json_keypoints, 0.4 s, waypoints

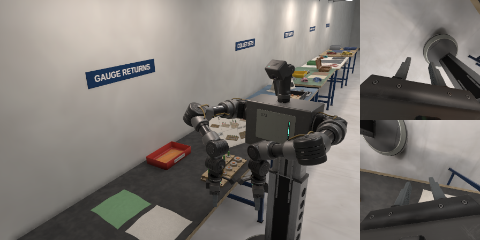R 523 -89 153, 0 -1 -100, 82 57 0, 46. L 413 74 153, 1 0 -100, -82 -57 0, 46. Base. Camera 1379 593 985, -65 -68 -34, -71 70 -5
{"right": {"points": [523.1, -88.2, 273.2, 496.2, -107.8, 153.2, 550.6, -70.0, 153.1]}, "left": {"points": [412.1, 74.4, 273.3, 385.5, 55.7, 153.2, 440.1, 93.3, 153.5]}, "base": [0.0, 0.0, 0.000]}

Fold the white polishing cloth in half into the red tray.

{"right": {"points": [526.2, -89.4, 271.9, 498.8, -108.9, 152.1, 553.2, -71.1, 151.8]}, "left": {"points": [415.8, 74.0, 271.9, 388.6, 55.4, 151.9, 443.6, 92.5, 152.0]}, "base": [91.8, -5.4, -0.123]}
